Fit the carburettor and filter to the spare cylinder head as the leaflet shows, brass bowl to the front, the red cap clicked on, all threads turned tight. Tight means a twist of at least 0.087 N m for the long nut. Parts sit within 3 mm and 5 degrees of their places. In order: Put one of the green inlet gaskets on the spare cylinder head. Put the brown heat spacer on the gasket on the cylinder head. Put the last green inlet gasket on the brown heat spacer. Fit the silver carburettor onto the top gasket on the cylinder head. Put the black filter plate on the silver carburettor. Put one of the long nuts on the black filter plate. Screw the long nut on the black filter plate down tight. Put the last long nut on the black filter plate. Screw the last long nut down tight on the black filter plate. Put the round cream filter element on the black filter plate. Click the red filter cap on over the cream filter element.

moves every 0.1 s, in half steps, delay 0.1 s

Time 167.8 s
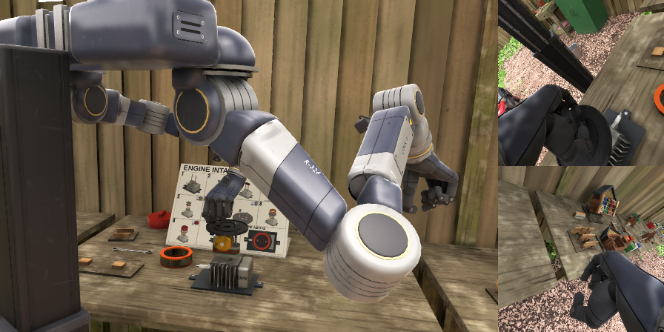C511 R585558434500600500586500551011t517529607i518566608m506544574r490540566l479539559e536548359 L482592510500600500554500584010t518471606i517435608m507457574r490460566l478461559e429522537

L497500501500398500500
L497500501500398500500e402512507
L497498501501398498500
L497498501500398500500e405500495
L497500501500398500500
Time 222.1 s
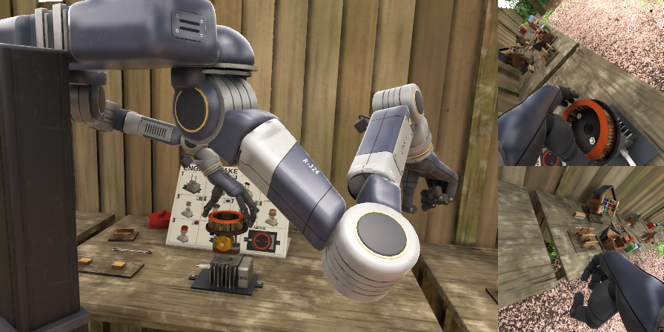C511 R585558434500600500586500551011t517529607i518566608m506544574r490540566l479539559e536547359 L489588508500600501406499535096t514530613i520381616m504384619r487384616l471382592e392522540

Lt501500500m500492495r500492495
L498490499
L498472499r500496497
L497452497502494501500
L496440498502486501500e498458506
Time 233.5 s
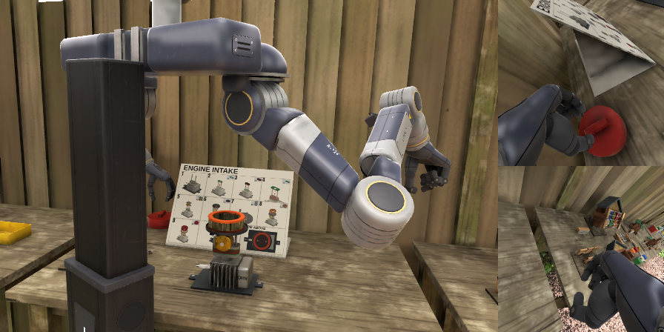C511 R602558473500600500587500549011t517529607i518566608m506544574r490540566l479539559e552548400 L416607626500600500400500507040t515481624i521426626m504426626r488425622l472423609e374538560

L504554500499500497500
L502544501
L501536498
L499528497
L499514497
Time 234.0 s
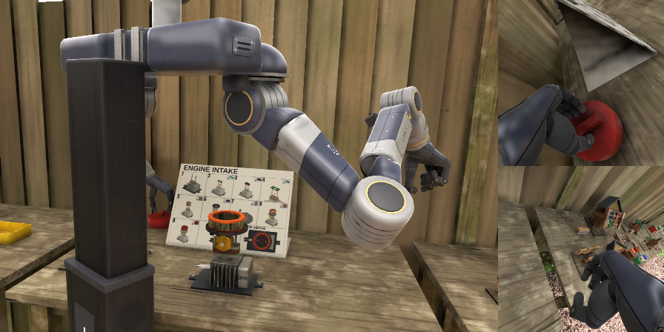C511 R602558474500600500587500549011t517529607i518566608m506544574r490540566l479539559e552548400 L417620627501600499400501507040t515481624i521426626m504426626r488425622l472423609e381544561

L499504497
hold
hold
Lt500495500i500505500m500505500r500505500l500504500
Lt500494500l500505500
Li500506500m500505500r500506500l500505500
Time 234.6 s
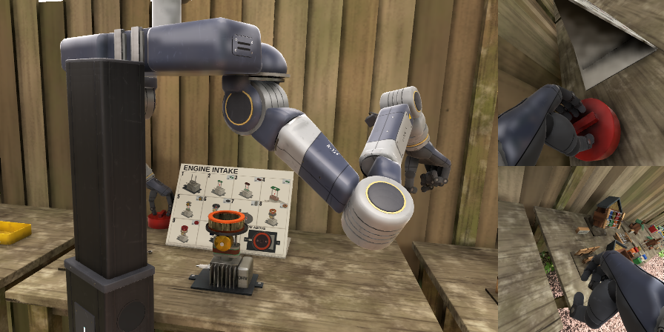C511 R602558473500600500587500549011t517529607i518566608m506544574r490540566l479539559e552548400 L417622626501600500400501507038t515480625i521427626m504427626r488426622l472424609e382545562

Lt500495500i500506500m500506500r500506500l500505500
Lt500496500i500506500m500506500r500506500l500505500
Lt500496500i500506500m500506500r500506500l501505500
Lt500495500i500506500m500506500r500506500l501505500
Lt500495500i500506500m500506500r500506500l500505500
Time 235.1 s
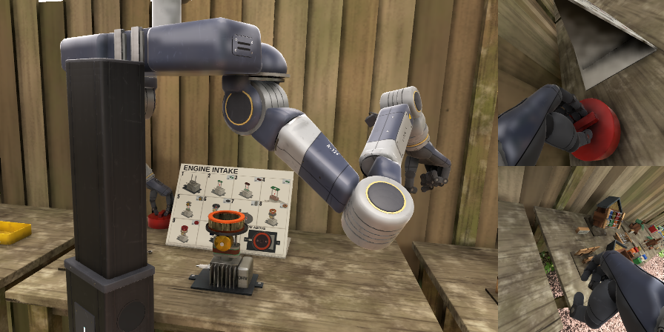C511 R602558473500600500587500549011t517529607i518566608m506544574r490540566l479539559e552548400 L417622626501600500400501507019t515472625i521437626m504437626r488437622l472433609e382545562

Lt500495500i500506500m500506500r500506500l500505500
Lt500499500i500503500m500506500r500506500l500505500
Lt501493498i500504499m500502499r500502499l500508500
Lt502481493i500509496m500503497r500503499
Lt503471488i499513494m501505496r500504498
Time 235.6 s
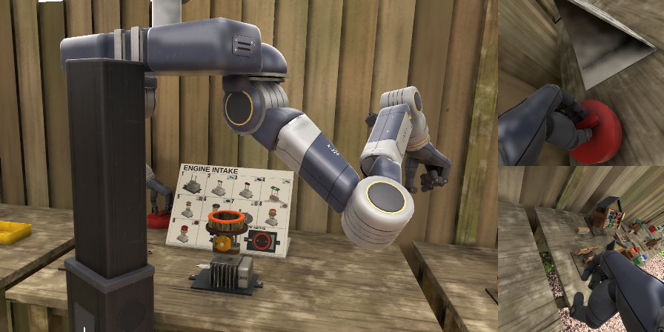C511 R602558473500600500587500549011t517529607i518566608m506544574r490540566l479539559e552548400 L417622626501600500400501507013t515470625i521442626m504443626r487443622l472441609e382545562

Lt502471488i499515494m501507497r501504499
L501496498i499517493
L501490498m500508497e495490502
L499484497r500504498
L499480497
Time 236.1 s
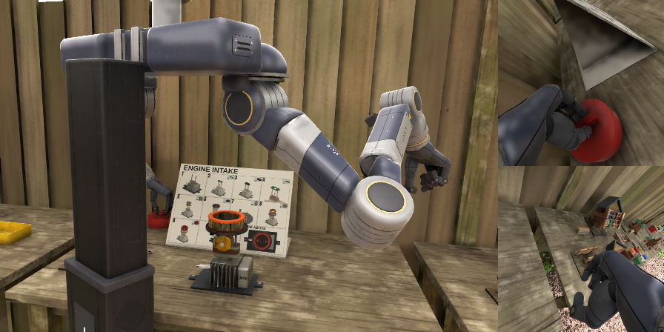C511 R602558473500600500587500549011t517529607i518566608m506544574r490540566l479539559e552548400 L417621626501600500400501507010t516467624i522441626m504442625r488443622l472445609e380544562

L499474497
L499462497
L499450497
L498448499
L500458500
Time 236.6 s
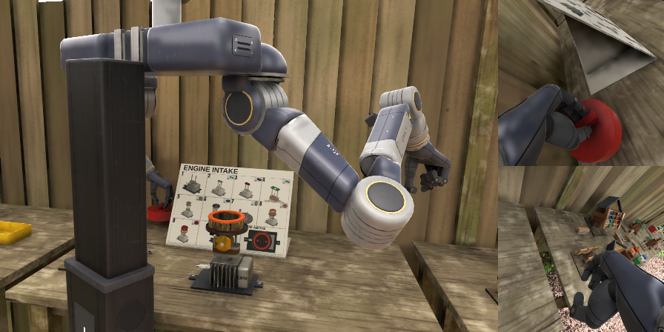C511 R602558473500600500587500549011t517529607i518566608m506544574r490540566l479539559e552548400 L417612626501600500400501507010t517467624i522441626m504442625r487444622l472445609e376540560

L501476498
hold
L499498497t500473489
Le498492504
hold
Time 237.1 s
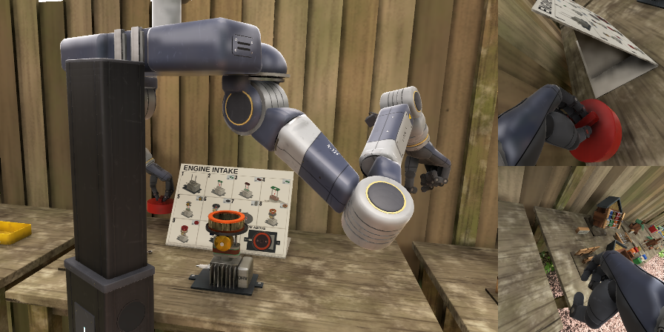C511 R602558473500600500587500549011t517529607i518566608m506544574r490540566l479539559e552548400 L417607626501600500400501507010t516467624i522441626m504442625r487444622l472445609e375539560

hold
L491474490500504500500
L482446481500510500500
L471422475500514500500
L467408469500516500500e468456484
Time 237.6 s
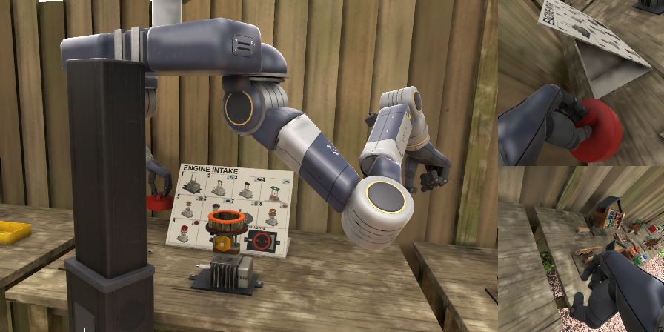C511 R602558474500600500587500549011t517529607i518566608m506544574r490540566l479539559e552548400 L415602625501600500401501511010t516467624i522441626m504442625r487444622l472445609e372536559

L466402466500518500500e468450484
L467402465500518500500e471452486
L473402461498520499500t499473489i498518493e476454485
L481404453498524499500e478454484
L498416438500530500500e480464481
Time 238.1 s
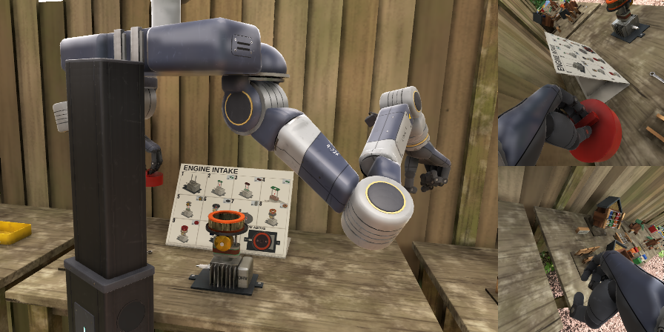C511 R602558473500600500587500549011t517529607i518566608m506544574r490540566l479539559e552548400 L407575616501600500404501528010t516467624i522441626m504442625r487444622l472445609e363523554

L516430426500534500500e483472480
L535452417498536499500e486482481
L550472412498536499500e491496485
L560486414498536499500e498504495
L566498415498534499500e502508501
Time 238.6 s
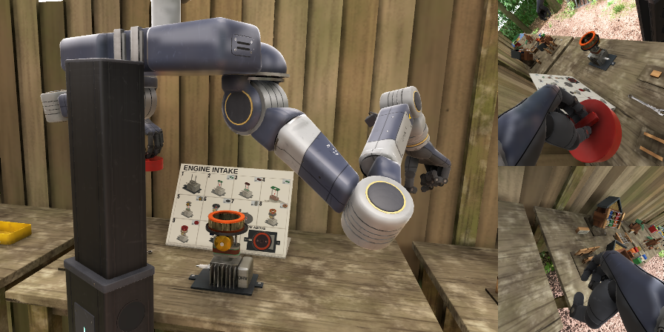C511 R602558473500600500587500549011t517529607i518566608m506544574r490540566l479539559e552548400 L414558593500600500420500560010t516467624i522441626m504442625r487444622l472445609e358517547

L569502414498534499500e507508509
L568502416498534499500e512508518
L568502416498534499500e514506523
L569502414498534499500e521506533
L569502414499534497500e529506540
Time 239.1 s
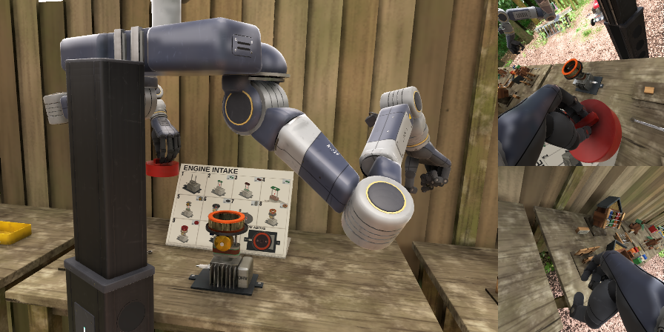C511 R602558473500600500587500549011t517529607i518566608m506544574r490540566l479539559e552548400 L433559570499600499444501583010t516467624i522441626m504442625r487444622l472445609e361519552

L568502416499534497500e538508549
L567502418500534500500e549506560
L568502416500534500500e560502569
L568500416498534499500e576500573
L568500416498534499500t498473489r501505498e595500574
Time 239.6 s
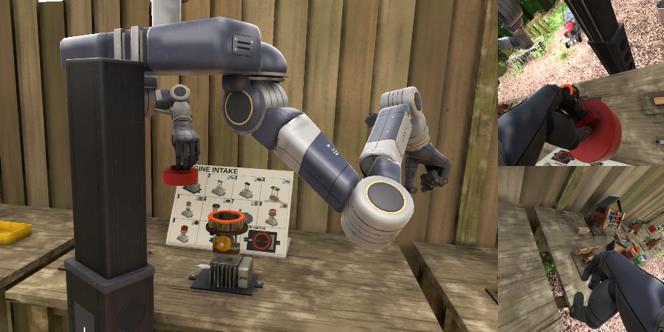C511 R602558473500600500587500549011t517529607i518566608m506544574r490540566l479539559e552548400 L452560546499600499475501597010t516467624i522441626m504442625r487443622l472445609e378519569

L568504416498532499500e611500571
L569508418499532497500e626504562
L574512422499532497500e641506551
L575516425498532499500e655506535
L576522428500530500500e653510517
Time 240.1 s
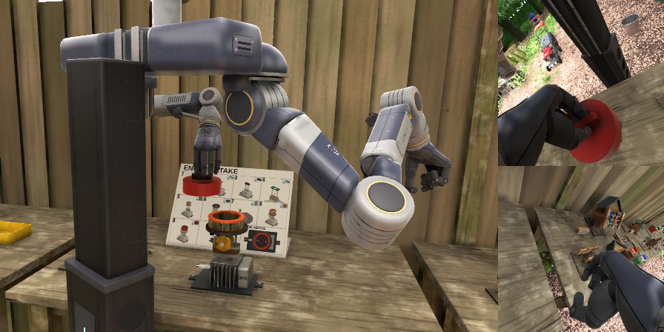C511 R602558473500600500587500549011t517529607i518566608m506544574r490540566l479539559e552548400 L472562523498600499507502600010t515467624i522442626m504442625r487443622l472445609e415520585

L574526433499528497500e642510499
L554530449499522497500
L533530468501512498500
L512518488501506498500
hold
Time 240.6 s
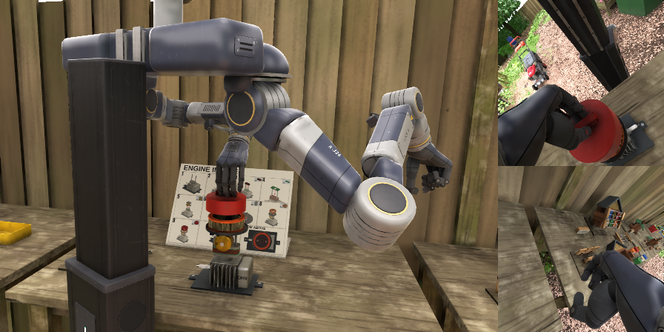C511 R603558473500600500587500549011t517529607i518566608m506544574r490540566l479539559e552548400 L487570509498600499527501596010t515467624i522442626m504442625r487443622l472445609e440523583

L496500500498500499500
hold
L498500499
L497510501499500497500
L497520503497502497500
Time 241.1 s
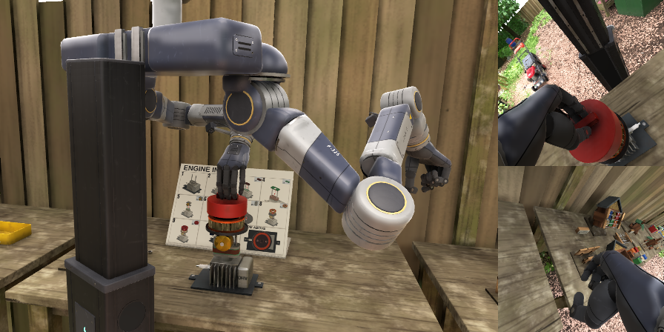C511 R602558473500600500587500549011t517529607i518566608m506544574r490540566l479539559e552548400 L487571509498600498528502596010t515467624i522442626m504442625r487443622l472445609e439524583

L495520502
L496518500
L496518498
L498518499e500502500
L497518501
